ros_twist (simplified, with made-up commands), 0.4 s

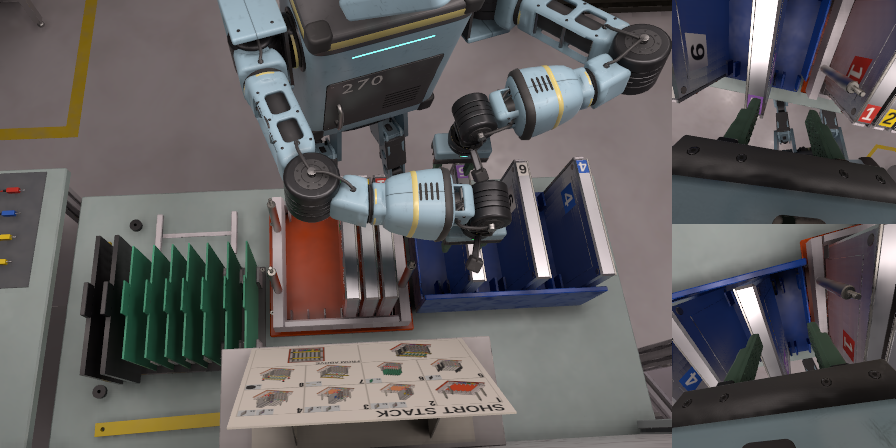R 469 39 1061, 0 0 -100, -27 -96 0, 58. L 299 88 1062, 0 0 -100, -28 -96 0, 58. Base. Camera 733 -338 2119, -35 13 -93, 32 95 1

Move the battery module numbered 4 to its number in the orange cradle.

right_twist: {linear: {x: 0.000, y: 0.000, z: 0.000}, angular: {x: 0.00, y: 0.00, z: 0.00}}
right_gripper: {position: 0.058}
left_twist: {linear: {x: 0.000, y: 0.000, z: 0.000}, angular: {x: 0.00, y: 0.00, z: 0.00}}
left_gripper: {position: 0.058}
cmd_vel: {linear: {x: 0.048, y: 0.171}, angular: {z: -0.001}}
